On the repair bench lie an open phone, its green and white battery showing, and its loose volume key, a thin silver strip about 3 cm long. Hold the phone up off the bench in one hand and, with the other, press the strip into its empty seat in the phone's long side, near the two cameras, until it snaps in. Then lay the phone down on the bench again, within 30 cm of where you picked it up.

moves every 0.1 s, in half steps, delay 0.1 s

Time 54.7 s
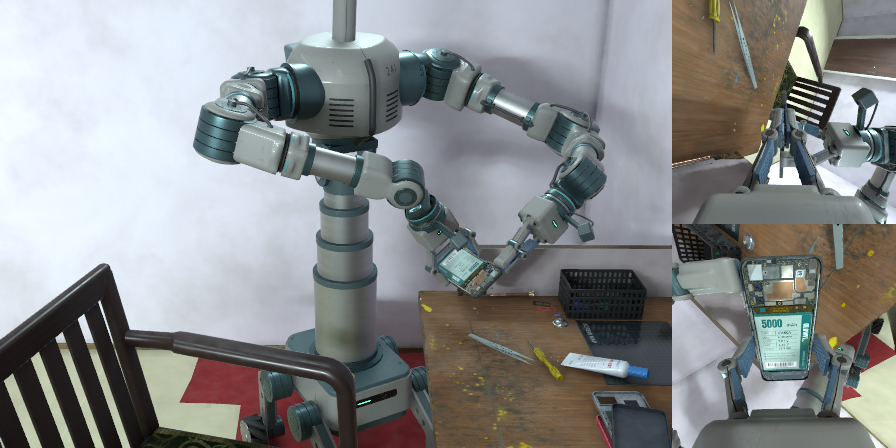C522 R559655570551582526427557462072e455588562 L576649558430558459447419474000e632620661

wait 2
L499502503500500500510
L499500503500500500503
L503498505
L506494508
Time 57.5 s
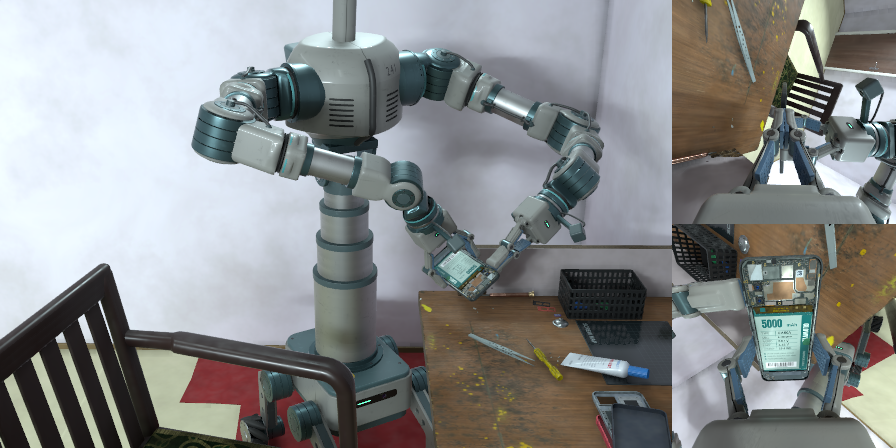C522 R558656569550583525425556465072e454587562 L572650560429559461447419475000e632619662

hold
L495504503
L499500507
L503498507
L504496509
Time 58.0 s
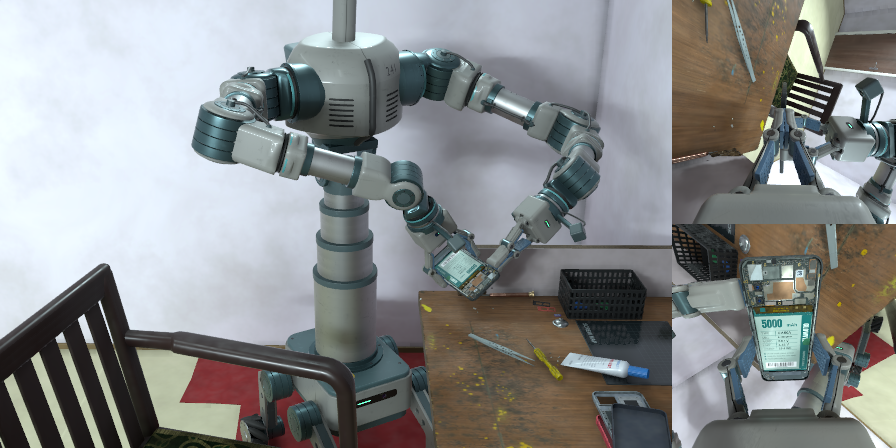C522 R558656570551583525426556463072e455587562 L573650561429559460447419475000e633619663

L507494510
L509492509
L508494507
hold
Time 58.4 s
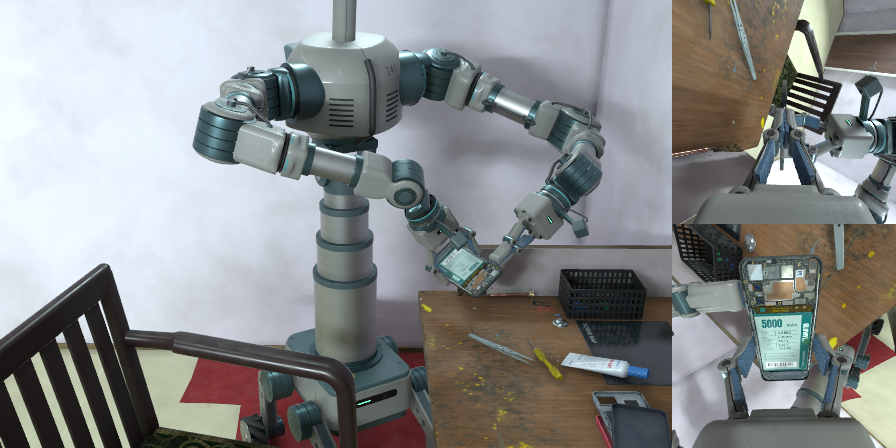C522 R559655570551582525427557462072e455588562 L574648562429559461447419475000e634618664

hold
hold
L506496504
R499500503 L510492508
R499502494500502504500 L522484514
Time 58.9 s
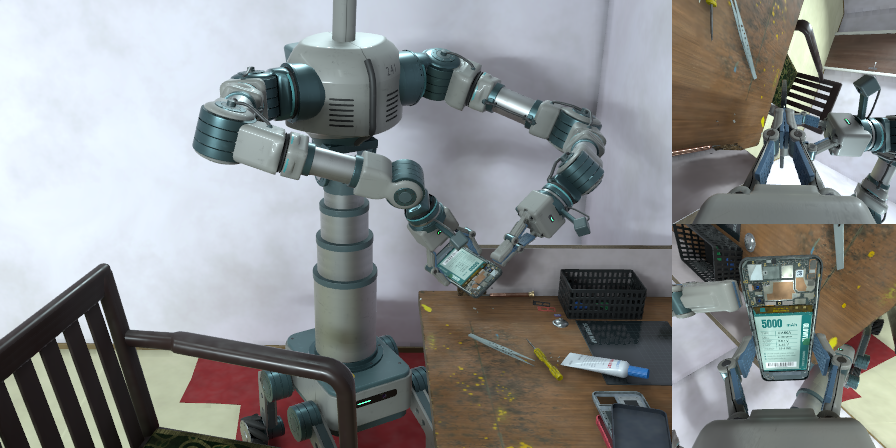C522 R559655570551582525427557462072e455588562 L575648562429559461447419475000e634618664

R500506480499506512500 L530476521500500500530
R498512457499514521500 L541464527
R494518434496520530500 L553458533
R491524414496528539500 L558454535
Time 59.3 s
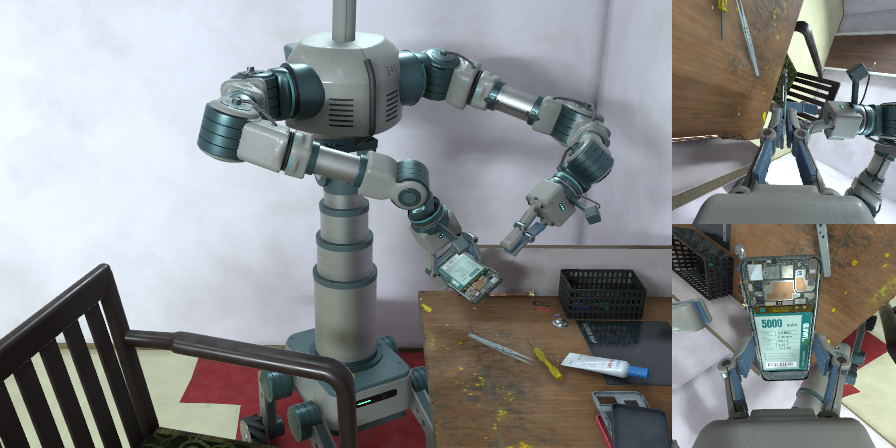C522 R558657563544587522419549467072e460586562 L583641567429559460447419475021e638615671

R491526400492532544500 L556454536
R491528394490536544500 L550458532
R491528396487536543500 L544466528
R491530409486532537500 L531476519
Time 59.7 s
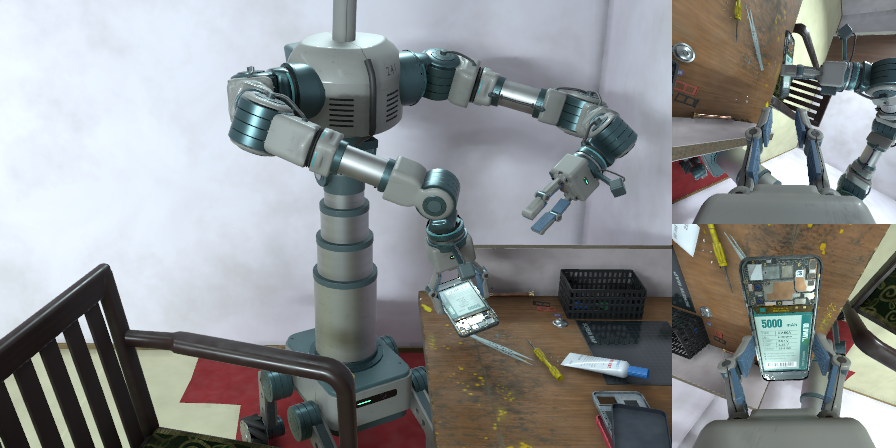C522 R556662544522597513404523485072e473585564 L593633573429559460447419475030e641611676

R492534426486526531500 L519486513
R492540451488518521500
R494544474491512513500 L500498504
R496544491
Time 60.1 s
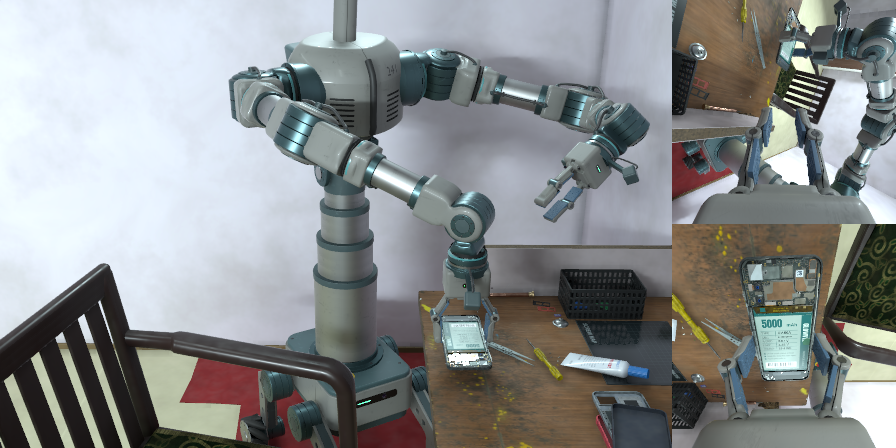C522 R555670527501600503400500503072e490591568 L598629575429559460447419475030e642610679

R498538501
R497526503
R498516505
R498508505
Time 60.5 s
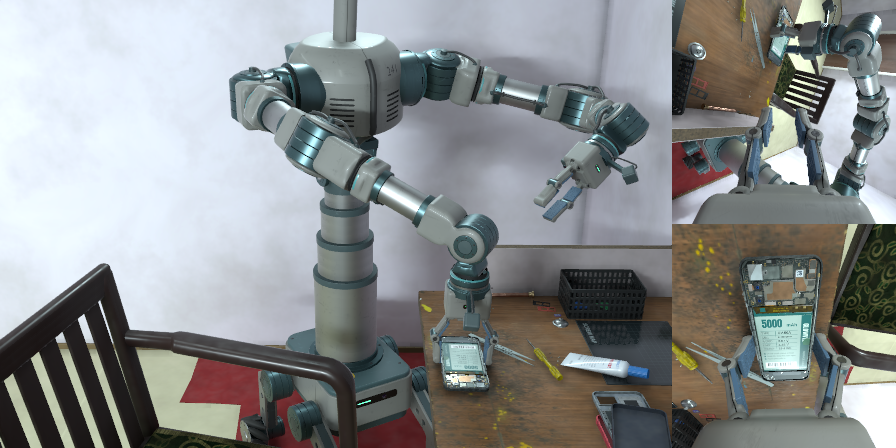C522 R555678525498600501400498506072e493597570 L598629575429559461447419475030e642610678

hold
R498502505
hold
hold
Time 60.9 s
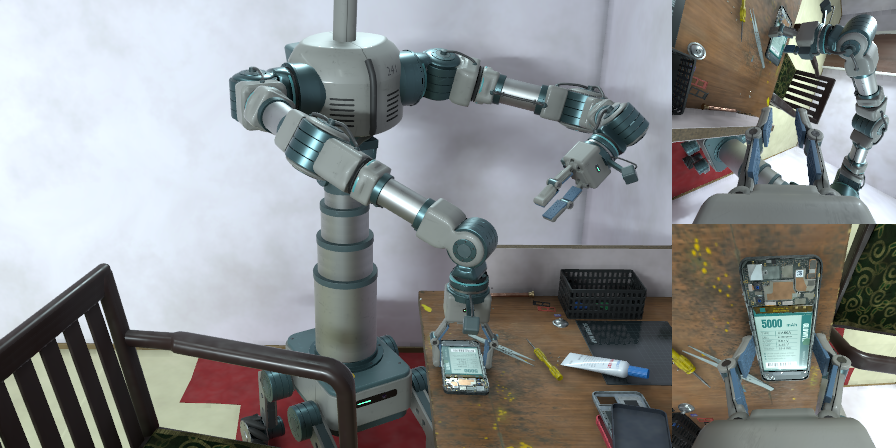C522 R555679525499600500400499506072e493598570 L598629575429559461447419475030e642610678

R499502507501500502510
R498502505501500502507
hold
L502500504
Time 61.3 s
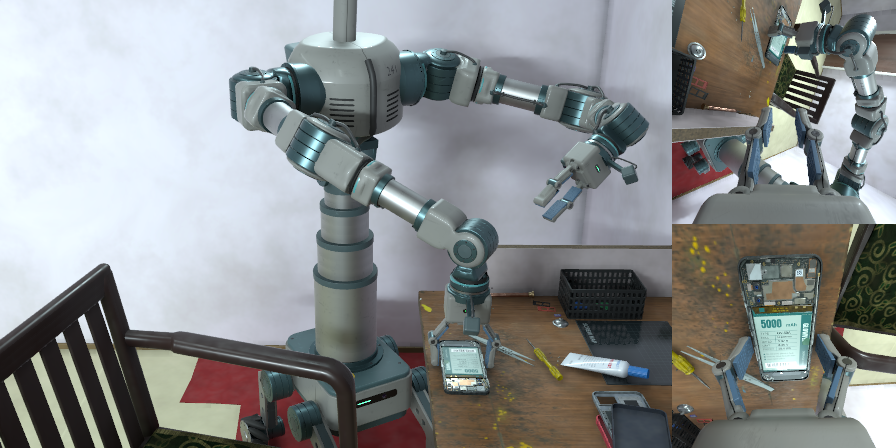C522 R555679526498600501400498506079e494598570 L598629575429559461447419475030e642610678

R498498505
R498494505
R498486505500500500511
R498468505
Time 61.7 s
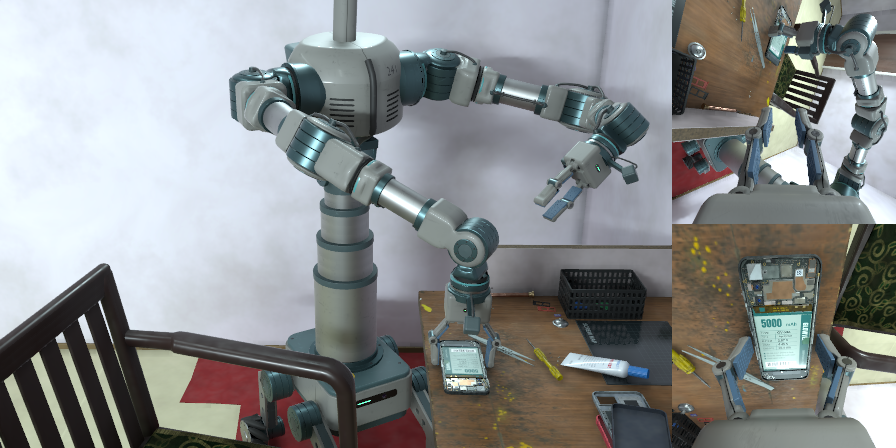C522 R555678526498600501400498506080e494597570 L598629575429559461447419475030e642610679

R498448505
R499426503
R499410503
R499406503
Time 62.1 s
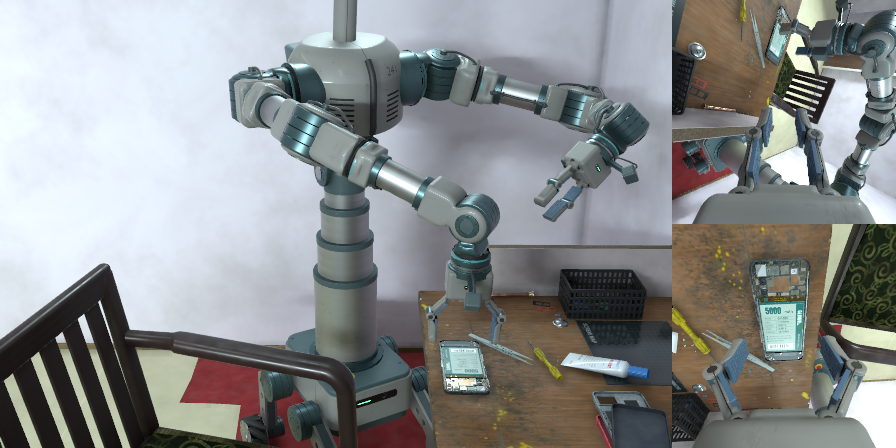C522 R555666525498600501400498505090e491591569 L598629575429559461447419475030e642610679

R500418504e508464507
R500442504
R499464503
R499484503
